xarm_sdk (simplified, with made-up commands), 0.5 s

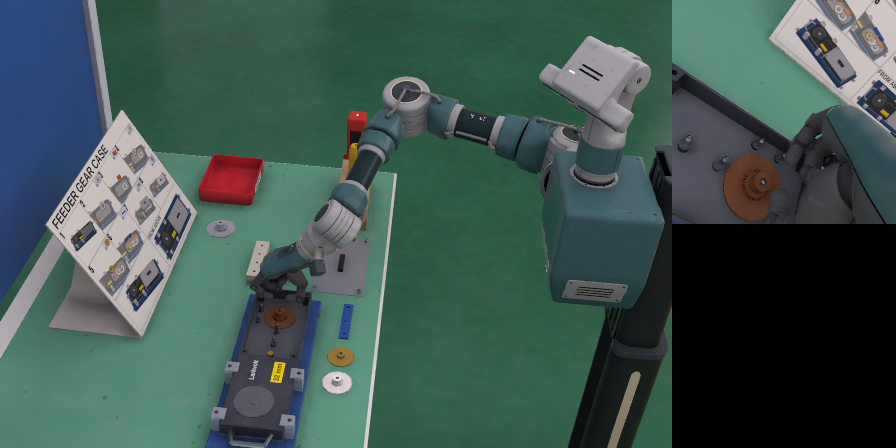R 600 12 62, 1 1 -100, 100 -4 1, 12, tips 17 27 107, 18 66 107, 6 43 74, -10 40 66, -21 39 60. Base. Camera 387 1287 1236, 7 -79 -60, -99 -11 3
arm.set_servo_cartesian([599.7, 12.5, 62.0, 179.6, -0.4, 87.8])
arm.set_gripper_position(110)
arm.move_thumb(17.0, 27.4, 106.6)
arm.move_index(17.7, 66.3, 107.2)
arm.move_middle(6.1, 43.4, 74.0)
arm.move_ring(-9.8, 40.0, 66.2)
arm.move_little(-21.2, 39.5, 59.6)
base.move(0.0, 0.0, 0.0)

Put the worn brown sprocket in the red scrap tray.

arm.set_servo_cartesian([599.0, 19.9, 44.6, 179.7, -0.2, 89.6])
arm.set_gripper_position(106)
arm.move_thumb(17.0, 27.3, 106.6)
arm.move_middle(6.0, 43.5, 73.6)
arm.move_ring(-9.9, 40.0, 65.5)
arm.move_little(-20.8, 39.7, 59.8)
base.move(0.1, -0.2, 0.0)
